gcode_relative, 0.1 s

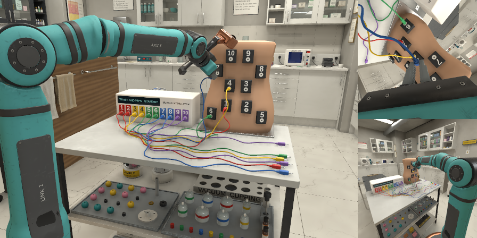R 577 -514 279, 67 -49 -55, 74 46 48, 12. Camera -531 -265 411, 96 -10 -27, -10 -100 0

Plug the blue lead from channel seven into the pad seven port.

G91 G1 X17.3 Y-0.2 Z0.8 A0.6 B-1.1 C2.2 S0.0
